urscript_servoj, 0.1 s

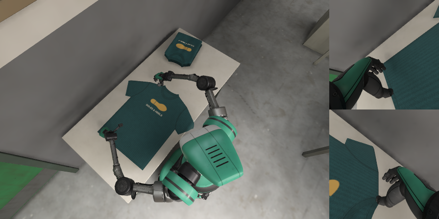R joints -67 141 28 66 112 -19 25, 652 -382 899, 0 -1 -100, 100 -7 0, 54, tips 15 14 124, 21 82 126, 4 83 125, -12 83 122, -28 84 109. L joints 79 39 -85 72 55 -52 43, 661 212 901, 0 0 -100, -100 0 0, 60, tips 15 -7 125, 21 -83 126, 4 -82 126, -12 -82 122, -27 -84 111. Torso joints 293. Base. Camera 100 247 2248, 24 -31 -92, -79 -62 0
servoj([-1.1626, 2.4675, 0.4882, 1.1489, 1.9547, -0.3376, 0.4400]) # right
rq_move(113) # right
set_thumb([0.015, 0.014, 0.124]) # right
set_index([0.021, 0.082, 0.126]) # right
set_middle([0.004, 0.083, 0.125]) # right
set_ring([-0.012, 0.083, 0.122]) # right
set_little([-0.028, 0.084, 0.109]) # right
servoj([1.3717, 0.6769, -1.4797, 1.2564, 0.9590, -0.9140, 0.7571]) # left
rq_move(95) # left
set_thumb([0.015, -0.007, 0.125]) # left
set_index([0.021, -0.083, 0.126]) # left
set_middle([0.004, -0.082, 0.126]) # left
set_ring([-0.012, -0.082, 0.122]) # left
set_little([-0.027, -0.084, 0.111]) # left
set_torso([0.293])
set_base([0.000, 0.000, 0.0000])

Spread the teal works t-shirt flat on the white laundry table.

servoj([-1.1557, 2.5350, 0.3900, 1.1136, 2.1702, -0.2867, 0.3144]) # right
rq_move(112) # right
set_thumb([0.015, 0.012, 0.124]) # right
set_index([0.021, 0.081, 0.126]) # right
set_middle([0.004, 0.081, 0.125]) # right
set_ring([-0.012, 0.081, 0.122]) # right
set_little([-0.028, 0.083, 0.109]) # right
servoj([1.3554, 0.6513, -1.4819, 1.1765, 0.9710, -0.8657, 0.7147]) # left
rq_move(107) # left
set_thumb([0.015, -0.011, 0.125]) # left
set_index([0.021, -0.081, 0.126]) # left
set_little([-0.028, -0.090, 0.109]) # left
set_base([0.000, 0.000, -0.0002])
